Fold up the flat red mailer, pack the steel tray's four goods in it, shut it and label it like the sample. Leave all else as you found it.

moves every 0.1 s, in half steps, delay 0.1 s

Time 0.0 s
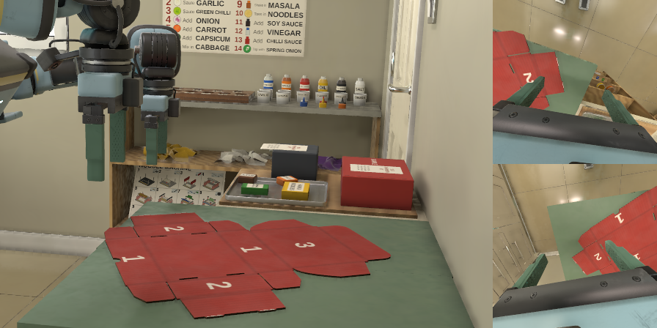C512 R456551474500600499504500600110e385494443 L458571594501600500504500600110e433527666

hold
R500494500 L500494500e504508499
R500478500e495476504 L500478500e505518494
R500460500499500498500e494456508 L500460500e505516490
R500448500e494448508 L500450500499500498500e503504489
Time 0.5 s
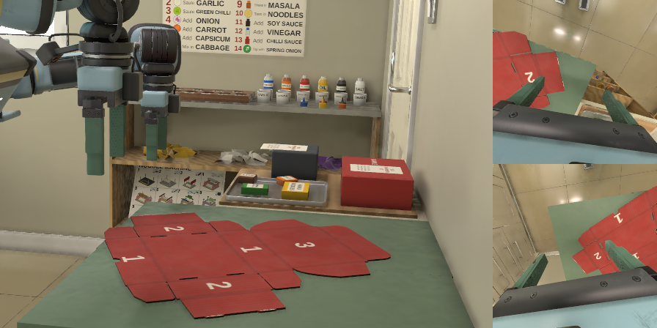C512 R456548474501600499504501600110e385492443 L458568594501600500504500600110e434529666

R498450501e496452507 L500452500e501494489
R500456500e498454507 L500456500e501490489
R500468500e502458506 L500468500e499490490
R502488499501500502500e503474503 L500486500501500502500e500502492
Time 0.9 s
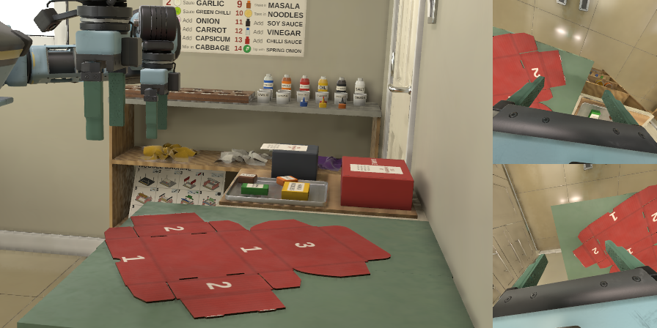C512 R456538474501600499504501600110e384481445 L458557594502600500504500600110e434528663

L500498500
hold
hold
L500498500
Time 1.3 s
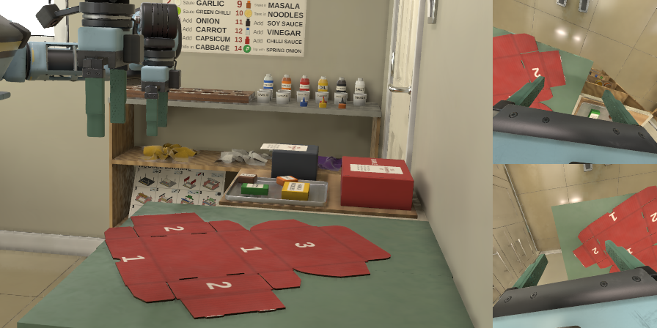C512 R456537474500600499504501600110e384478446 L458557594501600500504500600110e434528662

hold
B500499501
B501496502
B502492504
B503489506
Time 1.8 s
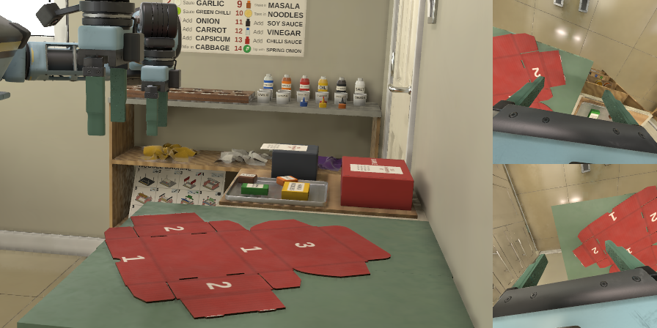C512 R456537474501600499504501600110e385478445 L458557594501600500503500600110e434528662

B504486508
B506483510
B507480511
B507477513
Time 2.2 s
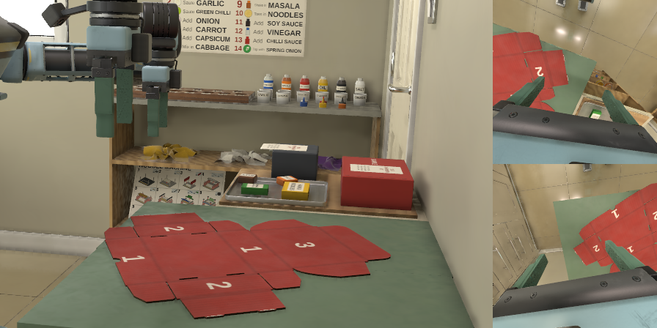C512 R460537471501600499501501600110e389478440 L459557591501600500501500600110e433528658

B507474514
B508471516
B509469517
B510467518
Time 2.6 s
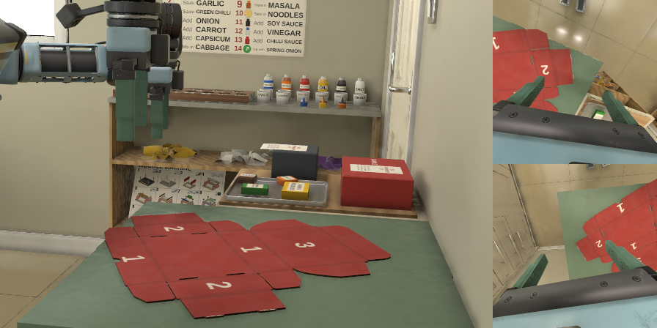C512 R467537465501600499497501600110e397478432 L461557585501600500497500600110e432528651

B511466519
B511464520
B512463521
B512462521
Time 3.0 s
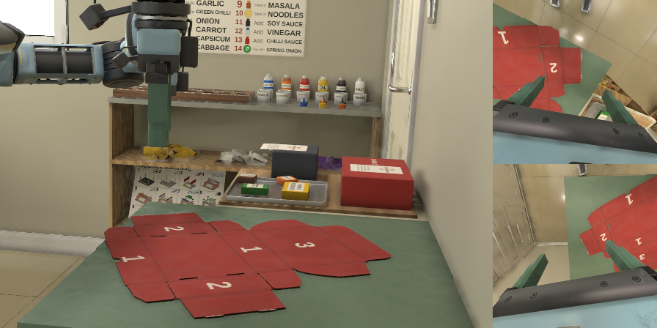C512 R478537457501600499491501600110e412478418 L464557576501600500490500600110e431528639

B512461521
B512460522
B512460523
B512461522
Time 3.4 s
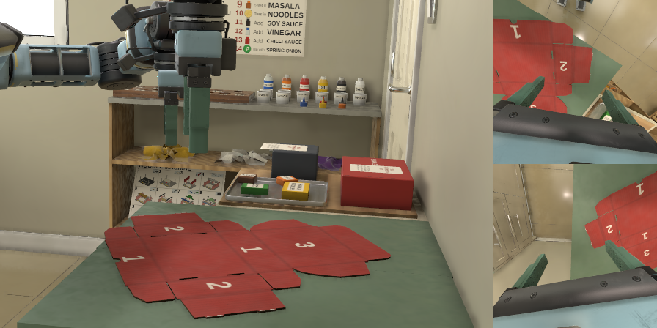C512 R488537450501600500485501599110e423478409 L468557568501600500485500599110e431528631

B512461522
B512462521
B512463521
B511465520
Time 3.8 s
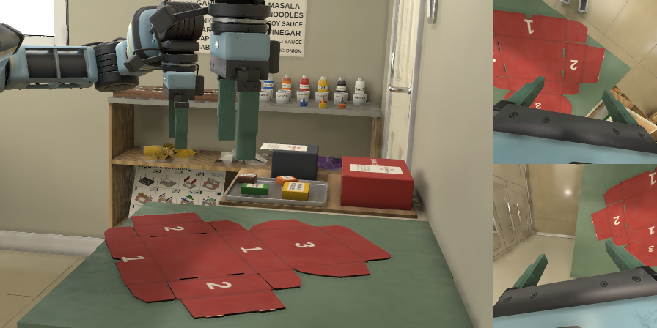C512 R500537444501600500479501598110e438478398 L472557560501600500478500598110e431528620

B510466519
B510467518
B509470517
B508472515
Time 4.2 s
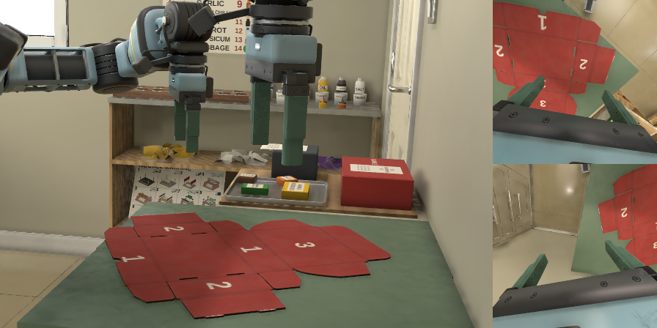C512 R511537438501600500473501596110e452478389 L476557553501600500473500596110e432528611

B508475514
B507477513
B506480511
B505483509
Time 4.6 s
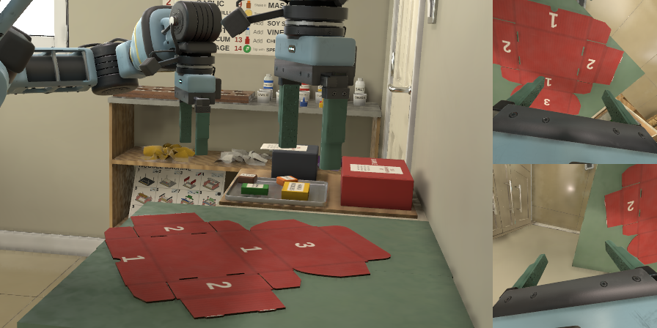C512 R520537435501600500469500595110e462478383 L480557548501600500469500595110e433528603

B504487507
B503490506
B502493504
hold
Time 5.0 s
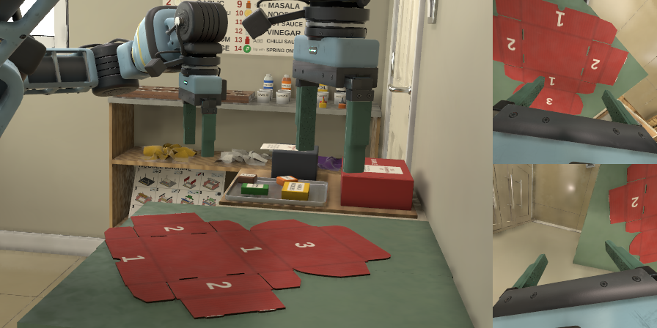C512 R524537433501600500467500594110e468478380 L482557545501600500466500594110e434528600

hold
hold
hold
hold
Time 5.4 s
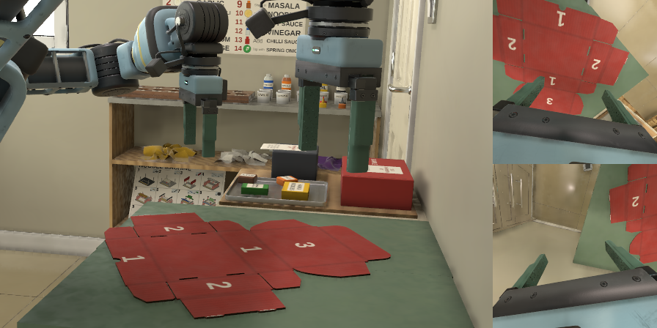C512 R525537433501600500466500594110e469478380 L482557545501600500466500594110e434528599

hold
hold
L499500496498500501500
L499502490494498502500
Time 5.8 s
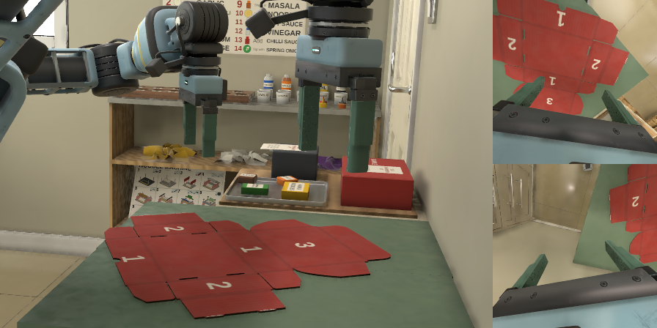C512 R525537433501600500466500594110e469478380 L482557545501600500466500594110e434528599

L497504484490496501500
L497504478486496502500e497500503
L496504472482494503500e497498503
L493504464478492504500e497502503
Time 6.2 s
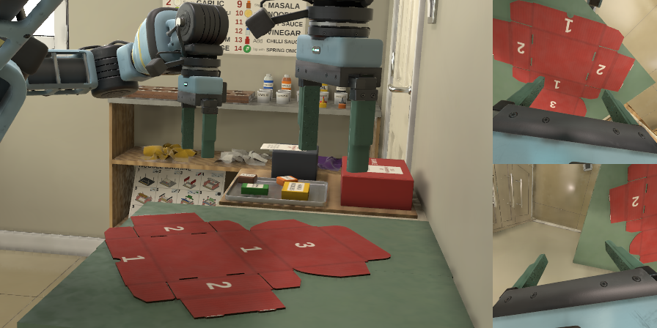C512 R525537433501600500466500594110e469478380 L482557541499600492464508593110e434529599

L492504459475490506500e497506503
L492498452471488507500e497506503
L491494449467486510500e494508506
L489490443464484511500e494510506
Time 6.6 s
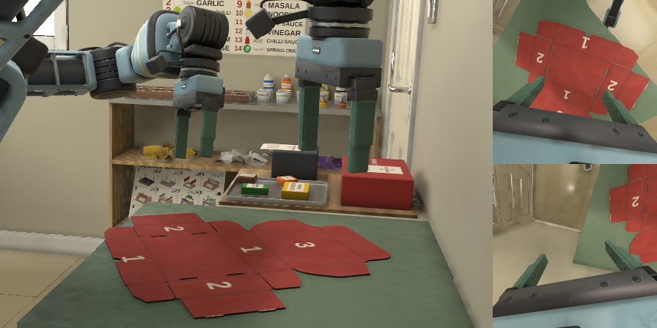C512 R525537433501600500466500594110e469478380 L480558531496596472456523587110e433530600

L490486438460482514500e490510509
L489478436457478517500e492512507
L492470438456476522500e492512507
L496462439453472525500e492514507
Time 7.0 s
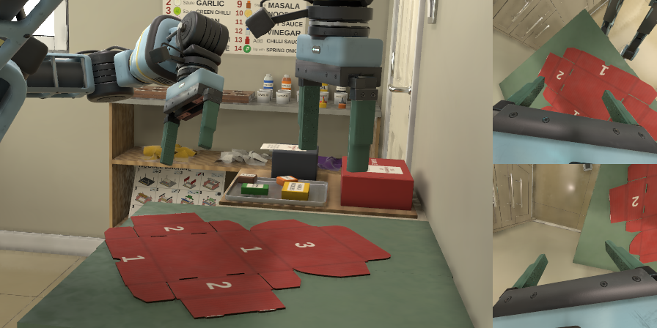C512 R525537433501600500466500594110e469478380 L478554518493583444441541569110e432532601

L500452439450470530500e492512507
L504444444449468532500e488512510
L511438453448466537500e486514510
L520432463446464544500e486516510
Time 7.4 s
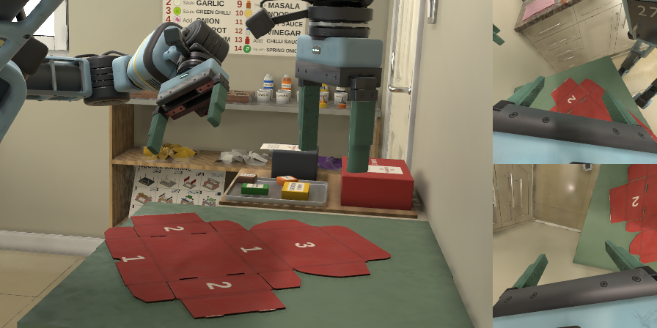C512 R525537433501600500466500594110e469478380 L479543506494555417419545536110e430534603

L531426472446462548500e488518508
L542428485444460550500e488516508
L552428499444458555500e485514511
L563436514445458559500e486516508
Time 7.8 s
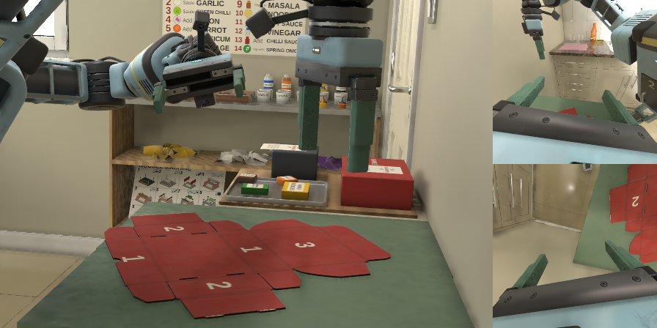C512 R525537433501600500466500594110e469478380 L486528501507517402402519496110e427537605

L573442528444458563500e486516508
L584456541443456566500e486516508
L592474556444456569500e486516508
L596488569444456569500e487512506
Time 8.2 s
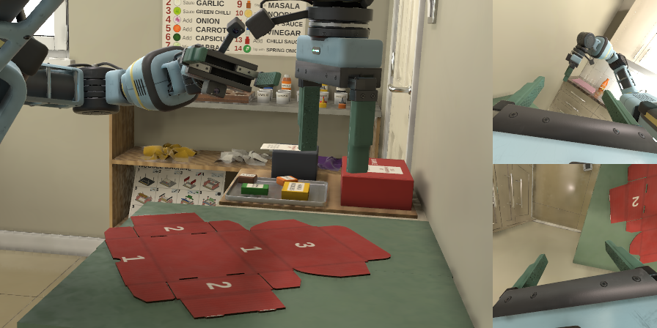C512 R525537433501600500466500594110e469478380 L502517508538486409412465469110e424540607

L600506582442454572500
L601528593444454576500
L599546599442454576500
L595558605441452574500
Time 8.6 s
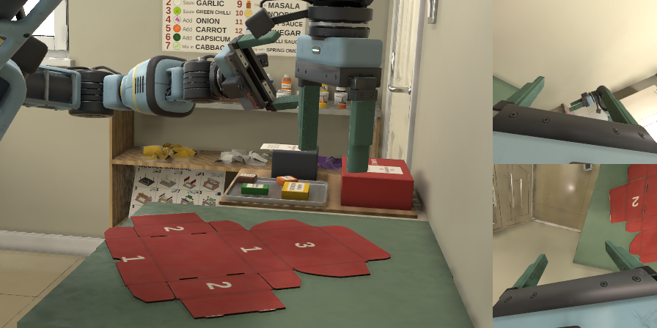C512 R525537433501600500466500594110e469478380 L523519526574483435457414473110e422542608

L585574608443450574500e505502496
L572584608443448574500
L557594604443448574500
L540596599444448571500
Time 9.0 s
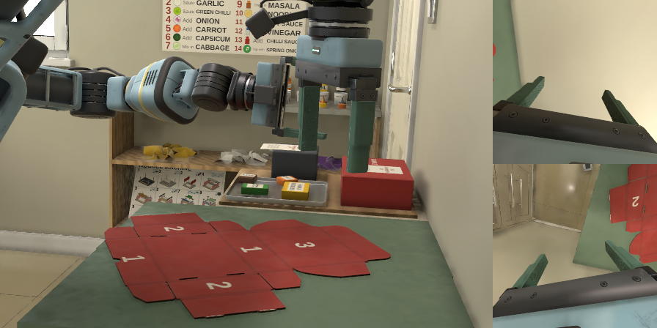C512 R525537433501600500466500594110e469478380 L540536550595509470513401511110e423542607

L524596591446446569500e519484488
L508594581449444566500e521480487
L494586569452446563500e524480484
L481580554453446560500e524482482
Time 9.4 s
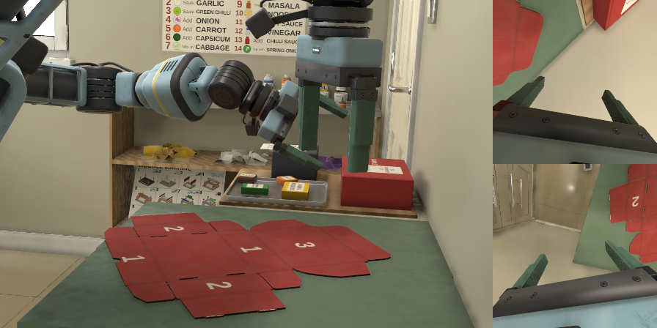C512 R525537433501600500466501594110e469478380 L544556569587548496541431559110e427539605

L474568544457446557500e522478483
L466560531460448554500e525480480
L461546522463450551500e521480481
L458534515468452547500e525480478
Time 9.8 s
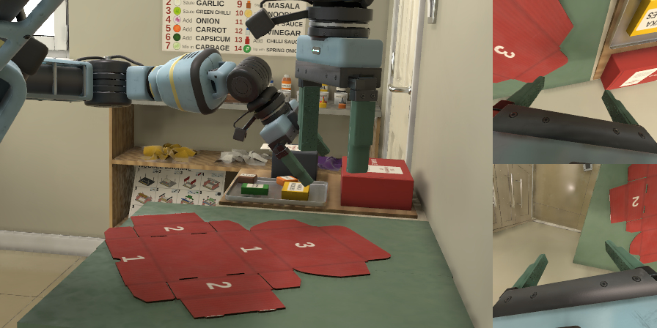C512 R525537433501600500466500594110e469478380 L538570577561579503531472591110e432535601

L459526508472452544500e526484475
L461516501475454541500e522482477
L462508499480458537500e522480477
L466504498483464532500e521484479
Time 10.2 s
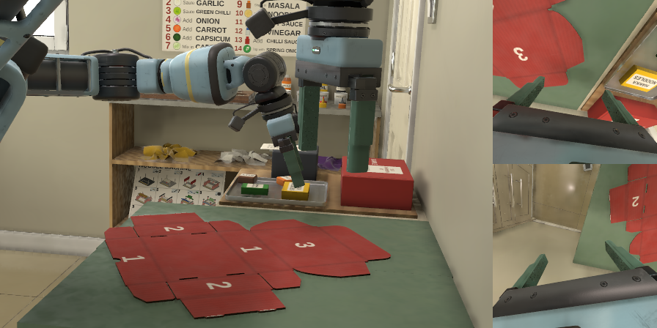C512 R525537433501600500466501594110e469478380 L529575578532595501502499600110e436532597

L471498494485468527500e514484483
L474498496489472524500e512486486
L479494494492476521500
L484492495495480516500
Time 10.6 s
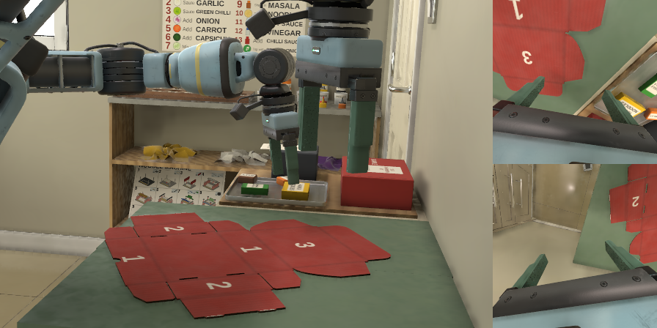C512 R525537433501600500466500594110e469478380 L523575577513599496478507597110e440528593

L488494495496486514500
L491494497497490509500
L493496498497494505500
L498498499499498502500
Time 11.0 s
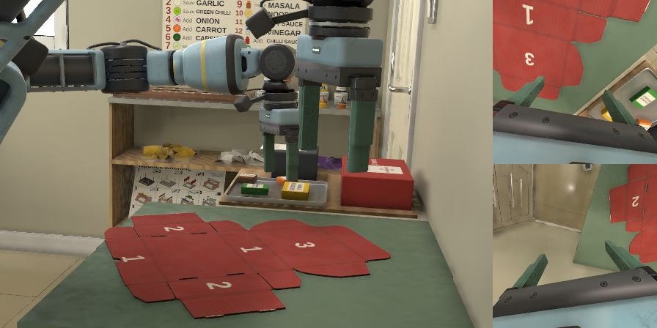C512 R525537433501600500466500594110e469478380 L520574576505600493467508594110e442527590

hold
L500500500
hold
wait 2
R501500496
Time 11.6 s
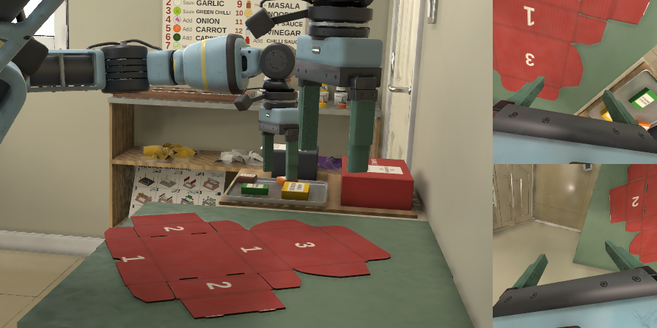C512 R525537433501600500466500594110e469478380 L520573576504600493467508594110e442527590

R503498489502502499500
R505496482503502497500
R505494475505504496500e485502479
R507492469507504496500e480502475
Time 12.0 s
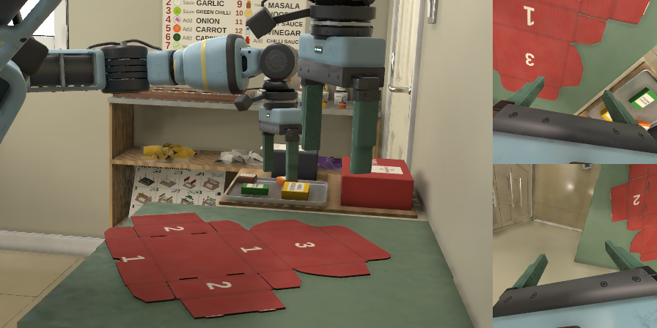C512 R526536430502600501467499595110e468479378 L520574576504600493467508594110e442527590

R507492462509506495500e478506469
R507494456511506495500e476514463
R508496452511506495500e473518460
R507500448513506494500e471522459
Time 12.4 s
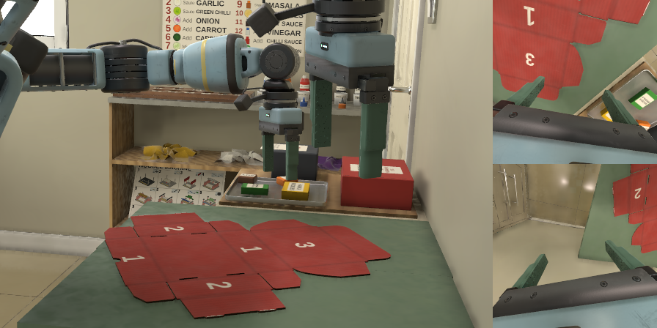C512 R527535421505599509471493596110e463480371 L520574576504600493467508594110e442527590

R506502446515506493500e468526455
R505506446517504493500e467532454
R505510446519504492500e466540452
R506516450520504492500e469548453
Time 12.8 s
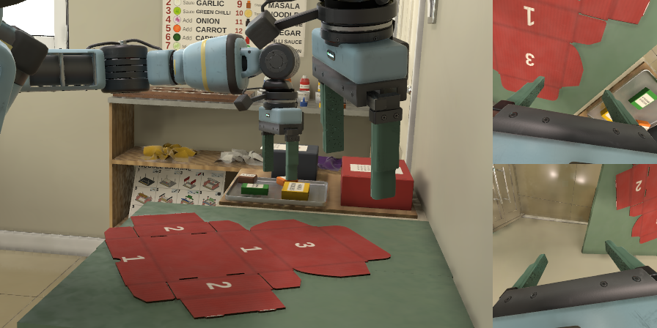C512 R529536410511597520474483595110e457486362 L520573576504600493467508594110e442527590

R505522455523504493500e471556454
R503530463523500493500e475564458
R504536474524498491500e478570463
R506540486524496491500e482574468
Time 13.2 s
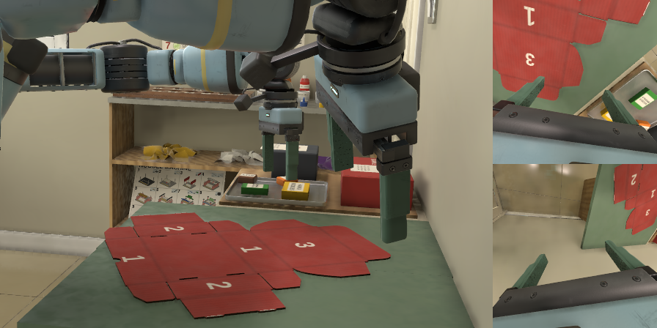C512 R530541401517592536474469591110e451498352 L520574576504600493467508594110e442527590

R508542500527494492500e492582475
R510546514527492492500e501586483
R514550531528488489500e505588490
R515546550528486489500e516588499
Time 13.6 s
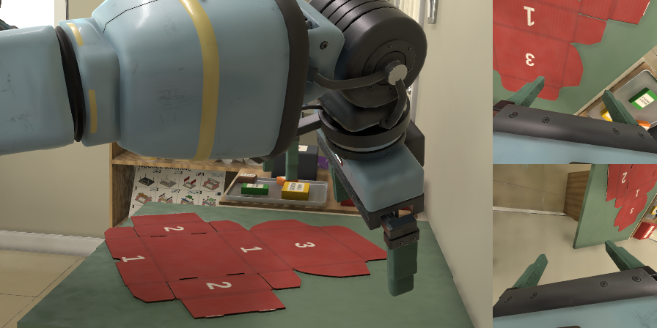C512 R532550402520581555467453582110e449516346 L520573576504600493467508594110e442527590

R518544568526484490500e526588511
R520542580525484492500e538584522
R522538594525484494500e545580532
R521542602523484499500e553578544
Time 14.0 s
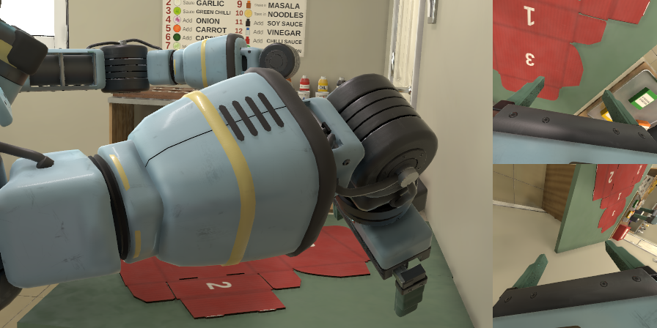C512 R536560417517567572455441566110e454534348 L520574576504600493467508594110e442527590

R521542609518486505500e563566556
R520546613512488513500e568558567 L500502500
R519548618506488519500e571548577
R515548617499490525500e572534585
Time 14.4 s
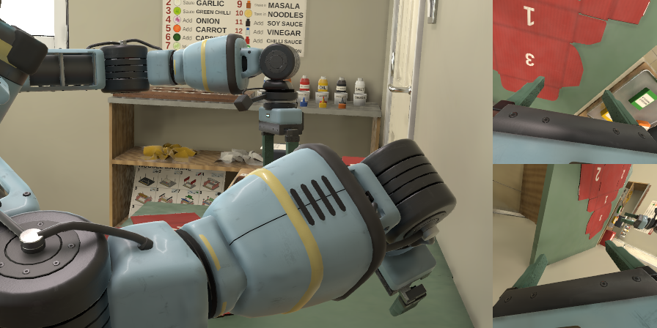C512 R540569440505559581453430554110e467549360 L520574576504600493467508594110e442527590

R510546616494492527500e569520588
R503544614487492525500e565510591
R498540611480492523500e563500596
R495532606475492522500e557488598
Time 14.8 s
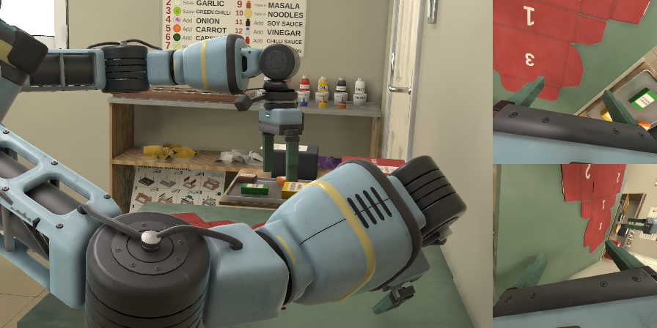C512 R541579465488563576463426556110e482555379 L520574576504600493467508594110e442527590

R493524600474494516500e551478598
R493518592470494511500e544470595
R492510584469496507500e537464593
R494506575468498504500e530460591
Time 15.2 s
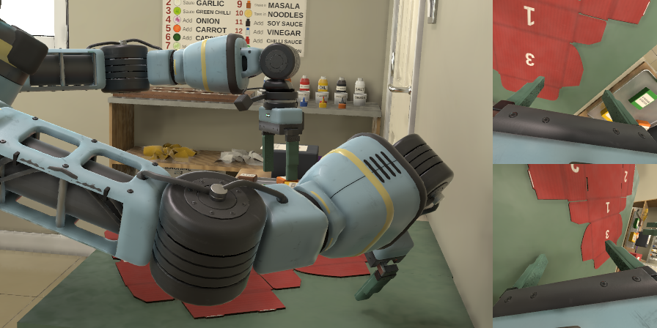C512 R540584486476576561468435569110e493550401 L520574576504600493467508594110e442527590

R495498564466498500500e522454587
R496494556467500495500e516456579
R500490548468500491500e511454576
R502486541469502488500e508454573
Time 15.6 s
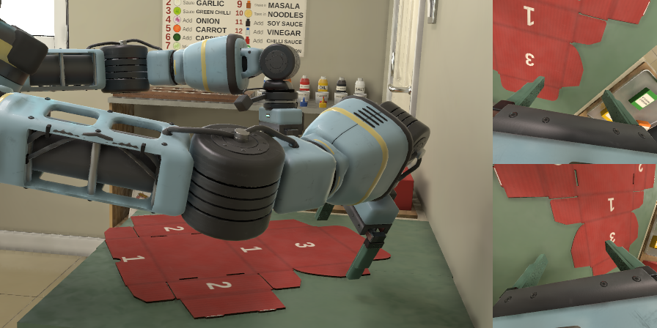C512 R539584500477588541467453582110e498541420 L520574576504600493467508594110e442527590

R505482536473502487500e501454565
R507482529477502486500e498460557
R508478525479502486500e497462553
R506480521479504487500e494464548
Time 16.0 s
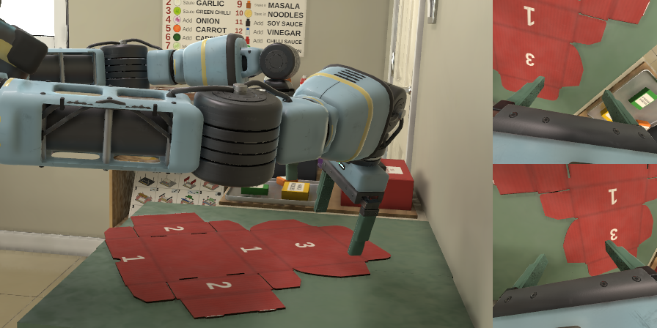C512 R540580507486596523465473590110e499532434 L520574576504600493467508594110e442527590

R505480517483504486500
R506482513486504488500
R507484508489502491500
R505486509491502492500
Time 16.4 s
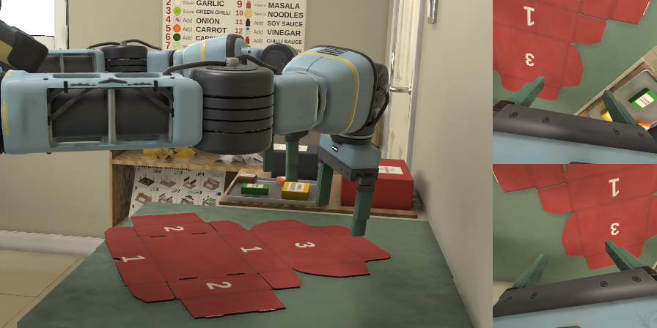C512 R541576511496599511466488593110e497525442 L520574576504600493467508594110e442527590

R504490505
R501496504497500497500
hold
R500500500
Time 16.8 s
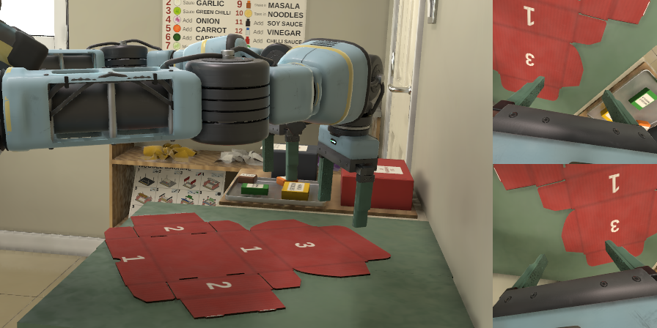C512 R541574512499600508466492594110e496523446 L520574576504600493467508594110e442527590

hold
hold
R501532498502500501482 L505516484498500494477
R505562494502502501464 L512534469497500490460
R506580494e500536494 L514542464497500489460e495520504
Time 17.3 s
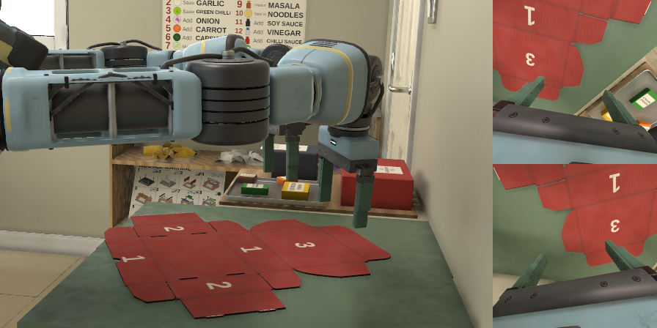C512 R542576512499600508466492594109e496525445 L520574575506600493467509594107e442528590

R506574494502502499469 L514538464496500487460
R503564495 L512540465496500487463
R503554497 L512542465496500487460
R502540499 L514538464496500487469
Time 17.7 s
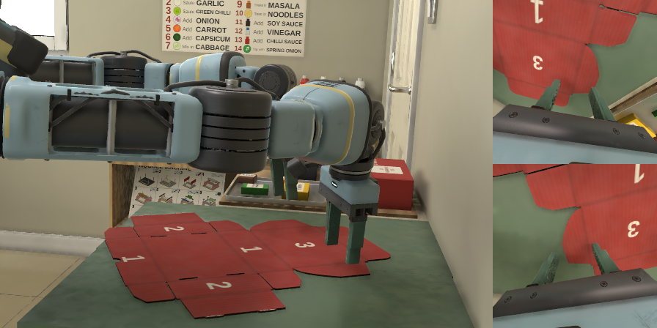C512 R543592510499600509467491594064e496532444 L523583567515598490468514594049e441533591

R500528500 L512538465496500487466
R500514500 L511538467497502489500
L510536472497502490500
R500506500501500502500 L508530485
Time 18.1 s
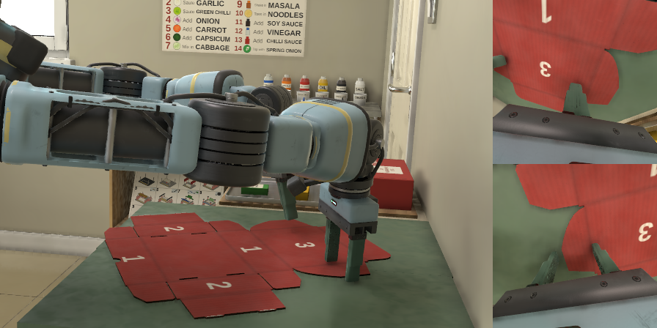C512 R543597510499600509467491594064e496536445 L526592560524596488471519594000e440539591

L503524495499500498500
L500516500
hold
hold
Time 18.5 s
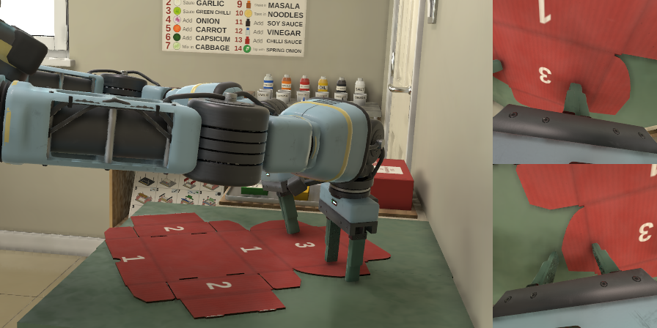C512 R543598510498600509467491594064e496536446 L527597558526596487471521594000e440542590

R497506505 L500510500
R495504512 L500516500
R494504521 L500522500
R492504528 L500526500
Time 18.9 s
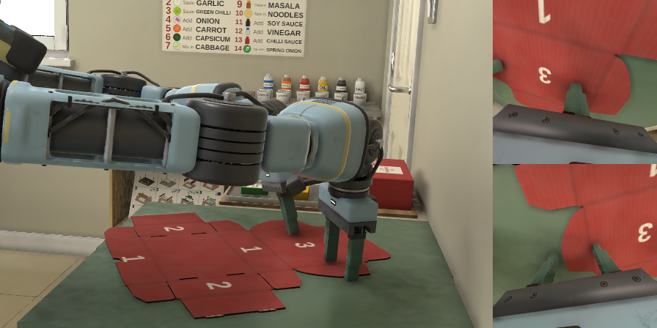C512 R543598511499600509467491594064e495536446 L527597558527596487471521594000e440542590

R494504521
R496502514 L500528500
R496496514
R496486514
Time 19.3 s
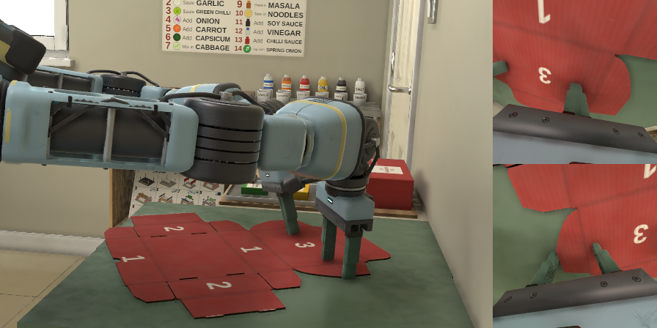C512 R542598512499600508468492594065e495536449 L527597558527595487471521594000e440542590

R496478516
R496474520
R493470525
R491468532504500501489
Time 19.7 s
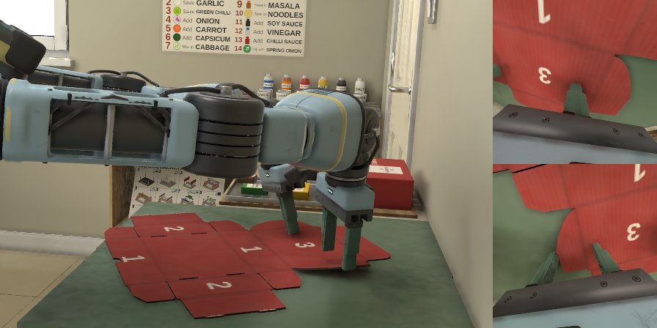C512 R542593513499600508468492594066e495534449 L527597558527595487471521594000e440542590

R487470540507500502500
R484476549510498505481
R481496554512498505500
R480518558514498506481e489508526
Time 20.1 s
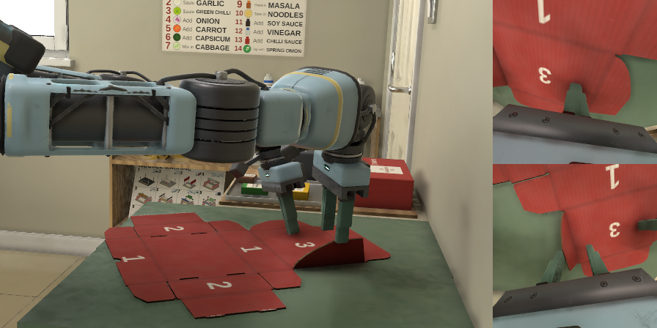C512 R540585519499599511468489594041e494530452 L527597558527595487471520594000e440542590

R485540546514500506500
R489550533512500507500
R498540513508500506500
R502512506
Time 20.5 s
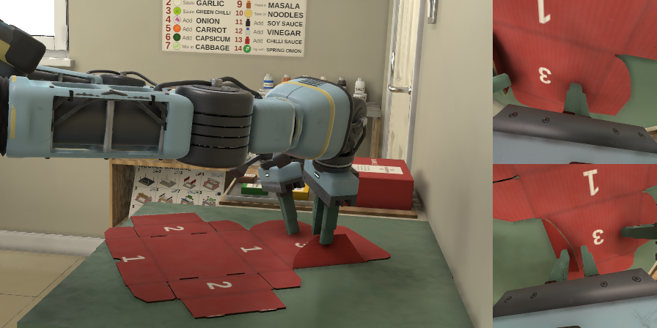C512 R536591528495598519468481593024e492533457 L527597558527595487471521594000e440542590

R509500487493500498500
R517496468483502491500
R524492455480502477500
R527492452483502463500
